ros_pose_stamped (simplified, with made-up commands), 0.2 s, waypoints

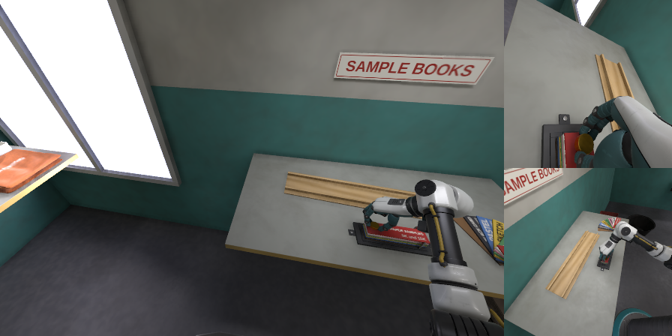R 535 -357 67, 0 -1 -100, 60 80 -1, 20, tips 15 29 124, 23 64 125, 6 65 125, -9 41 58, -21 41 53. Base. Camera 81 6 662, 76 11 -64, 14 -99 0
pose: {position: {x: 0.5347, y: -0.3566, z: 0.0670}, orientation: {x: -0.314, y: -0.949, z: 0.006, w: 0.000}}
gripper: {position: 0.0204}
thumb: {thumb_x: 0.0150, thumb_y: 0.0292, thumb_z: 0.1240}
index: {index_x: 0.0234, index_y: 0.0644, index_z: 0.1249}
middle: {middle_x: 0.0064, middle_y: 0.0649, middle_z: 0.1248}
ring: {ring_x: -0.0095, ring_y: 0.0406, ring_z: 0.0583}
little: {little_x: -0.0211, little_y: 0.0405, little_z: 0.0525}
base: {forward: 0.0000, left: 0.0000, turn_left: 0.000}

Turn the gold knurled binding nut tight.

pose: {position: {x: 0.5343, y: -0.3557, z: 0.0681}, orientation: {x: -0.531, y: -0.847, z: 0.004, w: -0.002}}
gripper: {position: 0.0058}
thumb: {thumb_x: 0.0160, thumb_y: 0.0402, thumb_z: 0.1210}
index: {index_x: 0.0234, index_y: 0.0594, index_z: 0.1239}
middle: {middle_x: 0.0064, middle_y: 0.0589, middle_z: 0.1228}
ring: {ring_x: -0.0095, ring_y: 0.0415, ring_z: 0.0567}
little: {little_x: -0.0211, little_y: 0.0415, little_z: 0.0515}
base: {forward: 0.0000, left: 0.0001, turn_left: 0.000}
